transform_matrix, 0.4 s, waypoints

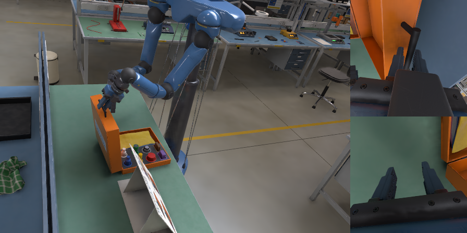R 461 -82 928, 12 18 -98, 31 93 21, 50. L 682 162 1163, 42 -29 -86, 85 -22 49, 21. Base. Camera 1311 1186 1978, -63 -54 -56, -73 66 18
right matrix: -0.945 0.306 0.118 0.461 0.323 0.930 0.178 -0.082 -0.055 0.207 -0.977 0.928; gripper: 0.050
left matrix: 0.334 0.845 0.417 0.682 0.930 -0.222 -0.293 0.162 -0.155 0.486 -0.860 1.163; gripper: 0.021
base: 0.000 0.000 0.000

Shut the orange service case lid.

left matrix: 0.333 0.845 0.418 0.682 0.930 -0.222 -0.293 0.162 -0.155 0.487 -0.860 1.163; gripper: 0.015
